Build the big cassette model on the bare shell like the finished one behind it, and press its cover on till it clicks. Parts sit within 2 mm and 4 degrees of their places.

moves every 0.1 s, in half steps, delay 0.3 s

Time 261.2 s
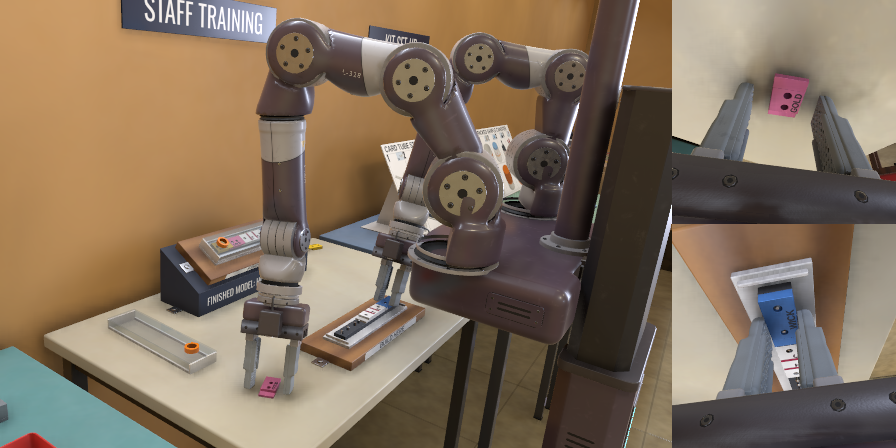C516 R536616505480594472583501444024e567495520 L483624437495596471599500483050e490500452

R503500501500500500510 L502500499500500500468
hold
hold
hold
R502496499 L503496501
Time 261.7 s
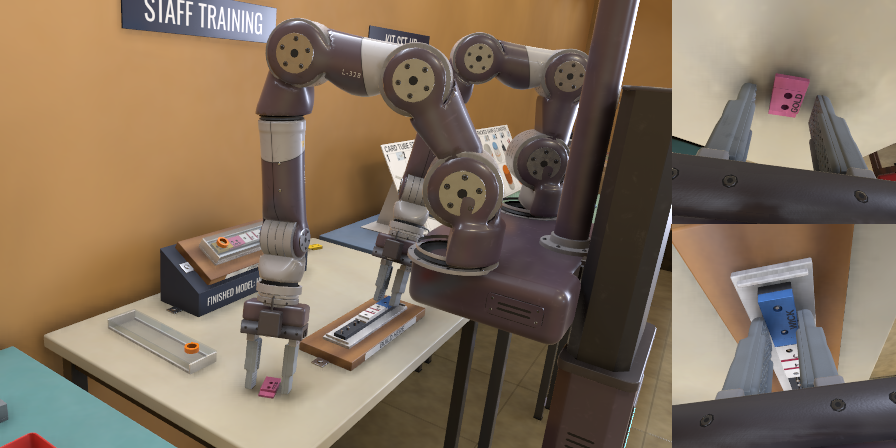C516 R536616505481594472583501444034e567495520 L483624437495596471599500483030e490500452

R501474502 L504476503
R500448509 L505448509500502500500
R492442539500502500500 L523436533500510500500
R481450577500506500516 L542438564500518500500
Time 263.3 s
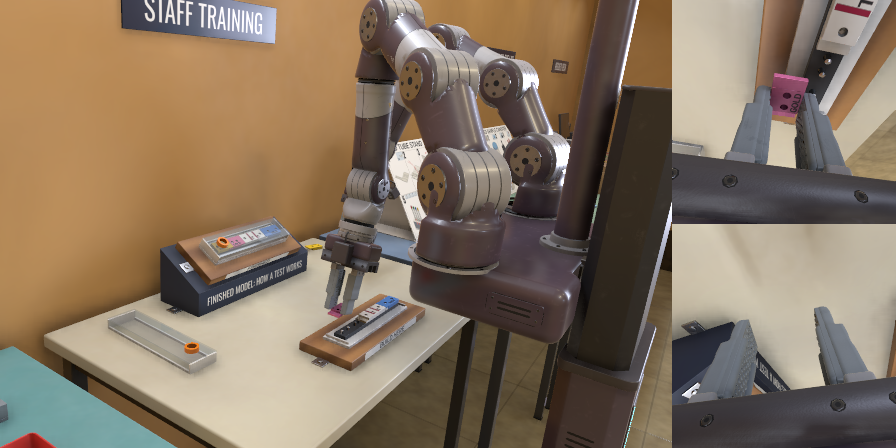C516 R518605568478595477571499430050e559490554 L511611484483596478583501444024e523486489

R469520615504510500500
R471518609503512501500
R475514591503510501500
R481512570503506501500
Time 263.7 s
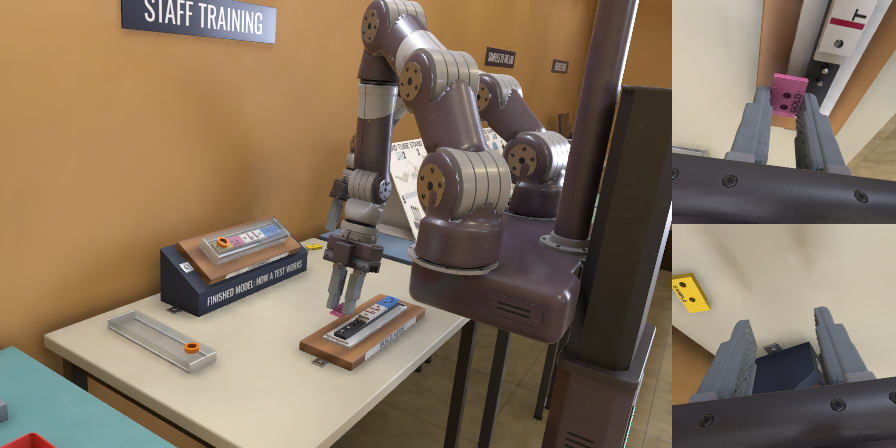C516 R511609593477595479566499425050e557503567 L512611484483596478582501443024e524487490

R490506540503504501500
hold
hold
R499498498
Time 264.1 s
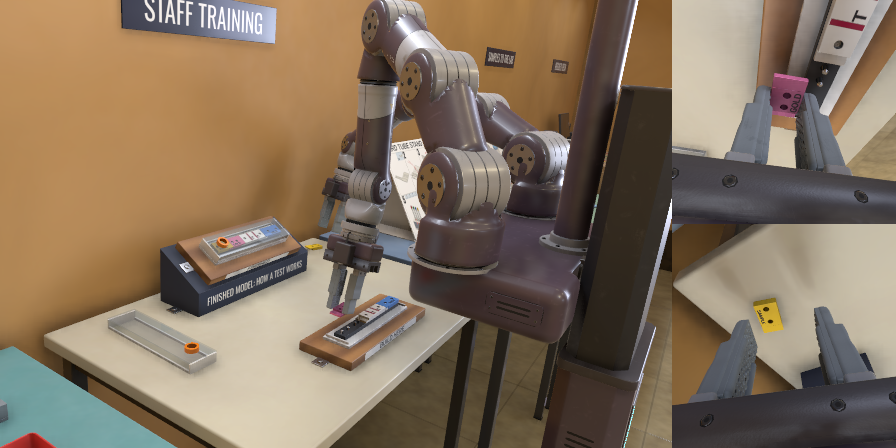C516 R506612612476595480561499421050e556520577 L512611485483596478582501443024e524487490

hold
hold
R486508492 L513500495
R471520484500498500500 L527500492498500501500
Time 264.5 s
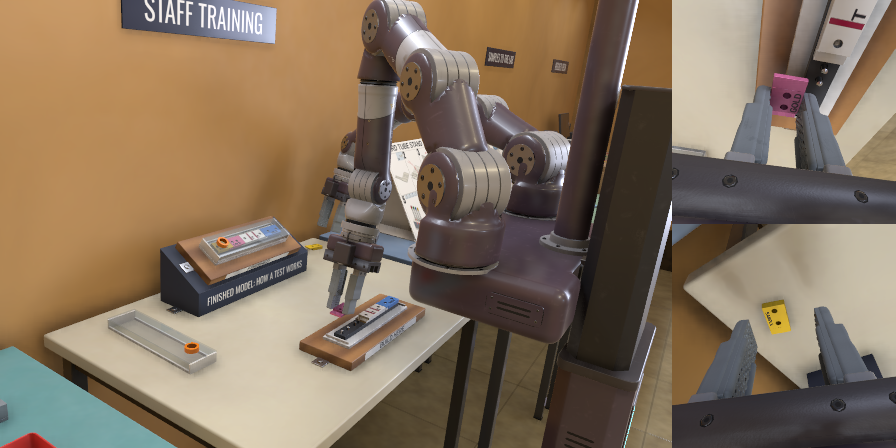C516 R506612612476595481561500421050e556520577 L512611484483596478582501443024e524487490

R465528483 L534504491
R466534484501498502500 L532510492
R473534488501498502500 L521510493500500500500
R481532490 L509510495
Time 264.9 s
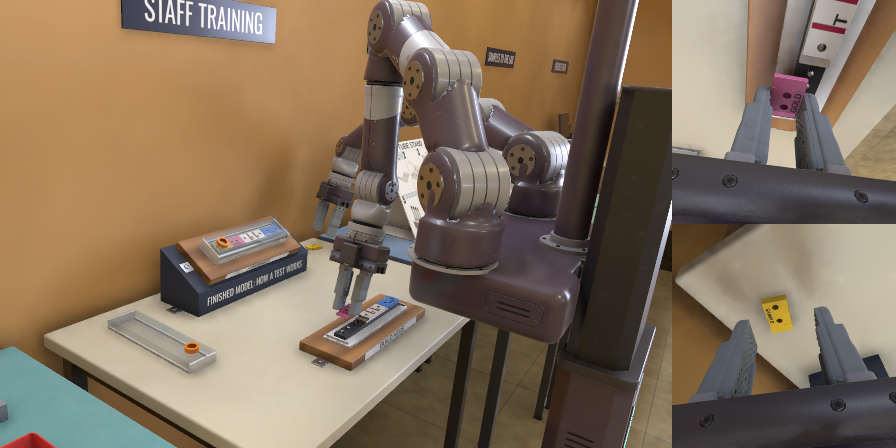C516 R502615610476595481561499421050e554523576 L515612484483596477582501443024e527487491

R489524492 L501508497
R493516495 L499506498
L501504497
R501500497 L500504496
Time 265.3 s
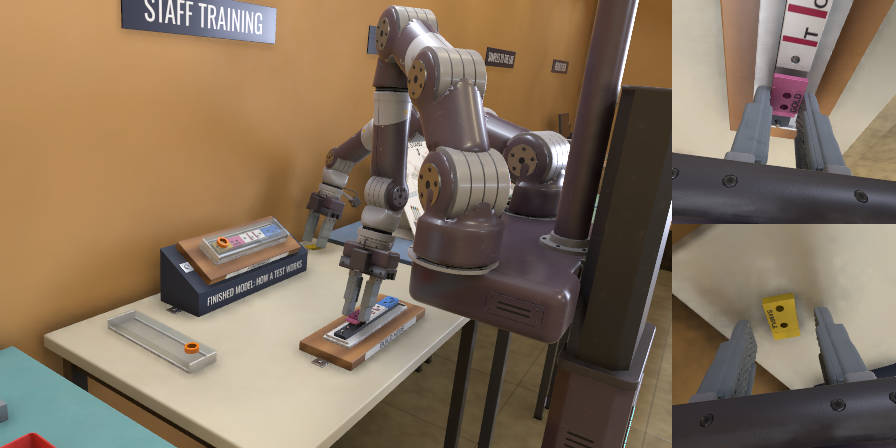C516 R496623608476595480562500422050e551532575 L519614483483596477582501443024e530489493

hold
L499504498
L501506497
L502504499
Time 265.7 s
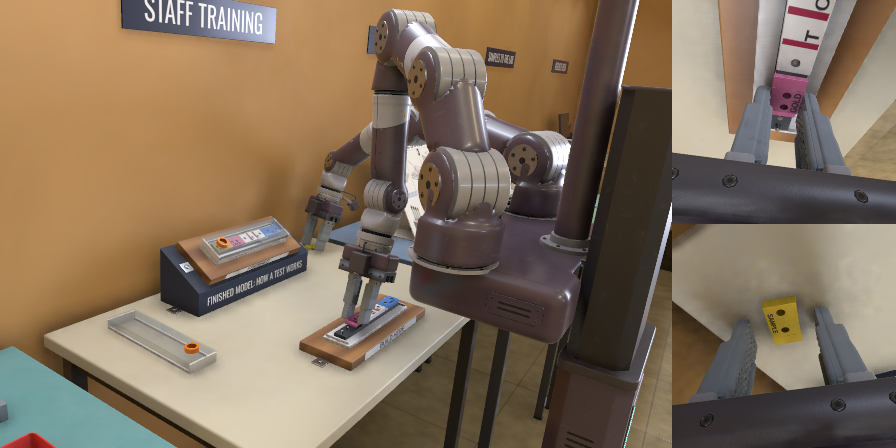C516 R496624608476595481562500422050e550534575 L519615483483596477582501443024e530491493

L500502500
hold
hold
R501500497500500500468 L501498497501500502510
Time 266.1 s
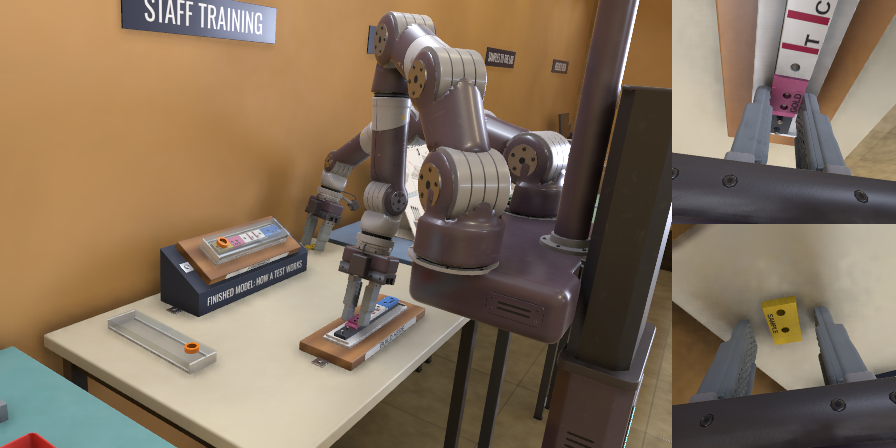C516 R496624608476595481562500422049e550534575 L519616483483596477582501443024e530492493

hold
L499500498500500500500
hold
R501498497 L501496497
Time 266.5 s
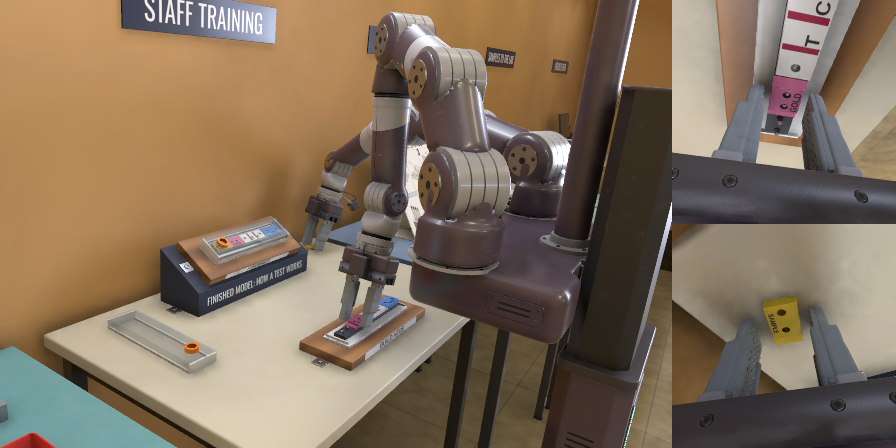C516 R496624608476595481562500422027e550534575 L519616483482596477582502443034e530492493

R502476495499502498500 L500474496
R501446486499506498500 L496446493503498501500
R505440456497526499500 L476434468505484504500
R510450419496548497500 L451440436508466510500
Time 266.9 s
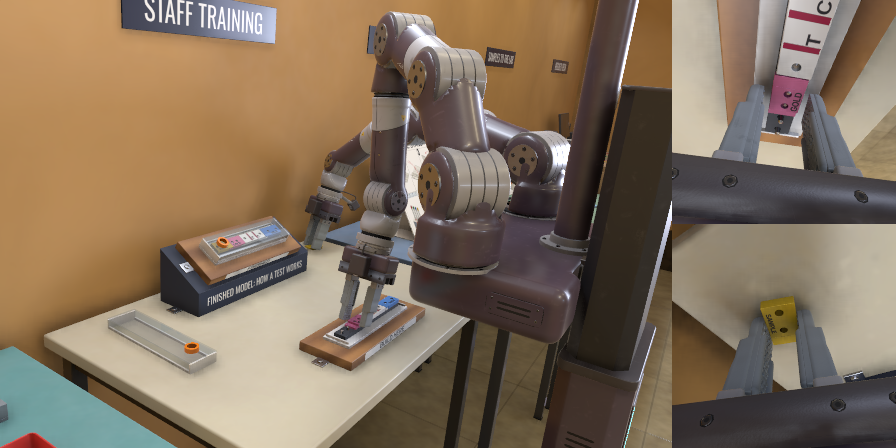C516 R496624608476595481562500422024e550534575 L519615483483596477582501443034e530492493

R512466398494558497500 L433454416509456516500
R513476390491562496500 L424464407510450518500
R514484392492564498500 L421472406510448518500
R514484392492566498500e496464463 L420476407508446519500e478488402
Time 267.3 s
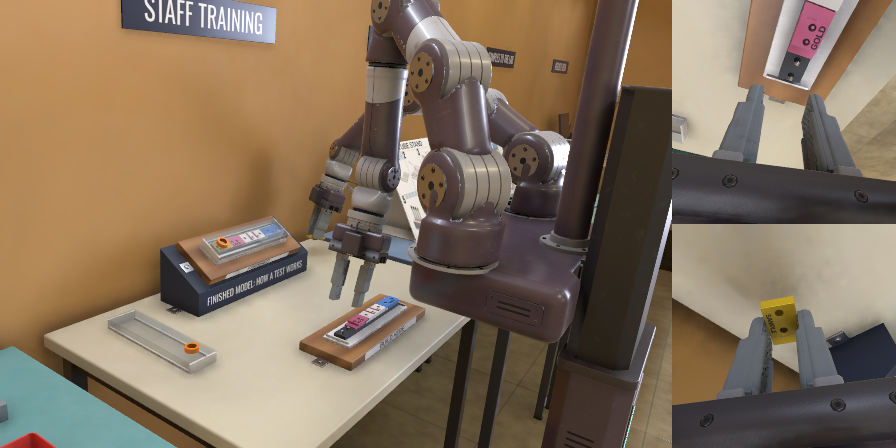C516 R497613593472595487535497406024e551510566 L509602472481596479592510462034e525478476

R514486392491566500500 L421480406509446516500
R516486391494566501500 L421484406512448514500
R515490394496564500500 L419488406517448514500
R515494394496564500500 L419494406517448514500
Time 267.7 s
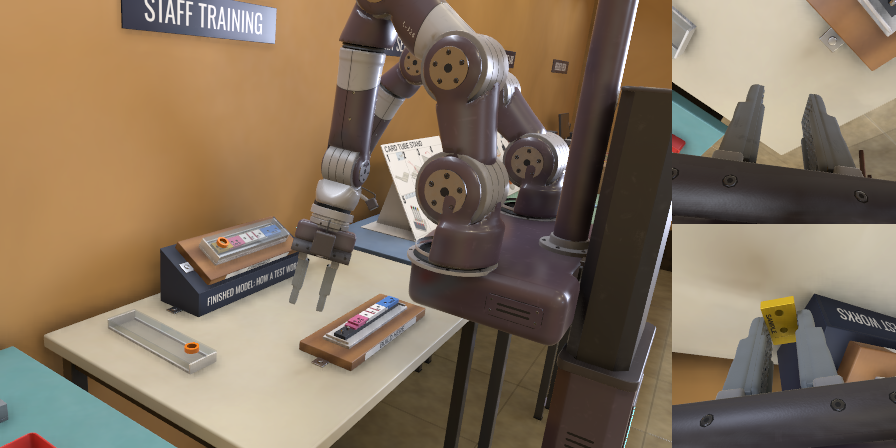C516 R500610573468595495493492401024e550499556 L493597455479595479598521496034e520475460

R515496394497566499500 L419496406519448514500
R516498396497566499500 L420498407520448516500
R516500396500564500500e480490413 L420500409520448519500
R514502397500564500500e473496410 L422502413520450519500
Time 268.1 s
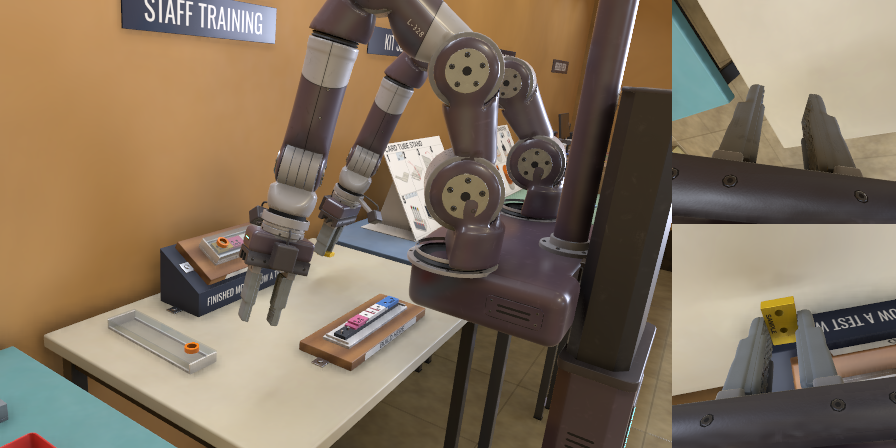C516 R503608550469595509446490416024e550492538 L476595435478596483589526536034e513475443

R512502397499564498500 L435500426517460518500
R515504398498566496500 L450500443513470516500
R516506400500566496500 L472496465506480511500
R514506401500564496500
